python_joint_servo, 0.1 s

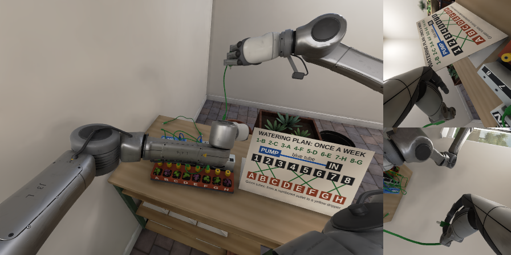R joints 25 90 -11 109 -49 35 71, 598 -324 530, 91 13 -40, -12 99 5, 0, tips 18 40 121, 20 62 123, 7 49 67, -11 46 60. L joints 81 0 -90 87 20 -50 7, 553 -352 232, 79 -11 -60, 23 96 13, 22, tips 14 -23 134, 16 -77 136, 7 -47 80, -11 -43 71. Torso joints 809. Base. Head -19 42. Camera 135 -31 714, 70 -24 -67, -32 -95 0
right.servo_j([0.432, 1.575, -0.184, 1.901, -0.851, 0.613, 1.231])
right.gripper.move(0.000)
right.move_thumb(0.018, 0.040, 0.121)
right.move_index(0.020, 0.062, 0.123)
right.move_middle(0.007, 0.049, 0.067)
right.move_ring(-0.011, 0.046, 0.060)
left.servo_j([1.411, -0.007, -1.563, 1.520, 0.342, -0.879, 0.129])
left.gripper.move(0.022)
left.move_thumb(0.014, -0.023, 0.134)
left.move_index(0.016, -0.077, 0.136)
left.move_middle(0.007, -0.047, 0.080)
left.move_ring(-0.011, -0.043, 0.071)
torso.move(0.809)
base.move(0.000, 0.000, 0.000)
head.move(-0.328, 0.732)

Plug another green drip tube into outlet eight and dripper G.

right.move_thumb(0.025, 0.052, 0.118)
right.move_index(0.022, 0.049, 0.116)
left.servo_j([1.501, 0.000, -1.561, 1.451, 0.537, -0.702, -0.005])
left.gripper.move(0.011)
left.move_thumb(0.014, -0.034, 0.131)
left.move_index(0.018, -0.060, 0.132)
left.move_middle(0.007, -0.047, 0.078)
left.move_ring(-0.011, -0.043, 0.069)
head.move(-0.326, 0.732)
